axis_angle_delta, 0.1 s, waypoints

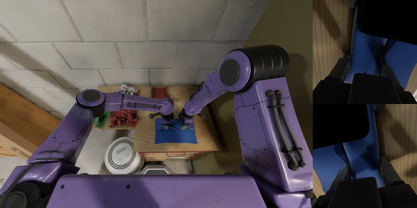R 436 -179 868, 0 7 -100, 100 0 0, 66. L 437 -67 869, 0 -7 -100, -100 0 0, 66. Base. Head 0 54. Camera 123 0 1532, 58 0 -81, 0 -100 0

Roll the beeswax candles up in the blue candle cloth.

right position: -0.1 0.0 0.0; rotation: 0.03 1.00 0.04 0.6; gripper: 7.2
left position: -0.1 0.0 0.1; rotation: -0.01 1.00 -0.05 0.7; gripper: 7.2
base: 0.0 0.0 0.0
head: 0.0 -0.1
